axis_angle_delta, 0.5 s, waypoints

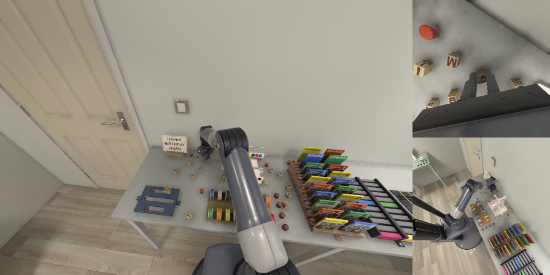R 632 220 26, 0 0 -100, 69 -72 0, 21. Base. Camera 26 163 730, 76 7 -65, 10 -100 0

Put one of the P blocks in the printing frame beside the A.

position: -0.2 0.2 2.6; rotation: 0.05 0.41 -0.91 1.0; gripper: 0.0
